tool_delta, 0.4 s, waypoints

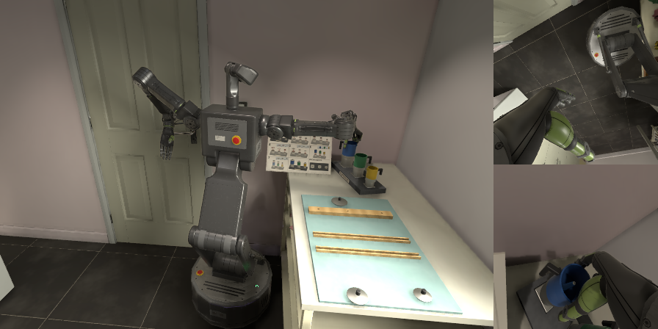R 643 618 1645, 0 100 1, 79 0 62, 93, tips 15 -7 124, 24 101 126, 7 102 125, -10 39 64, -21 40 58. L -429 623 1513, 12 30 -95, 19 -94 -27, 96, tips 15 12 123, 21 -106 124, 4 -106 125, -13 -107 122, -28 -104 102. Base. Camera 785, 1 42 91, 100 -2 0

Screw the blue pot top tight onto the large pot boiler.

R500500472500500499501t500499500i500501500m500500500r500501502l500500501 L500500500 B500500500
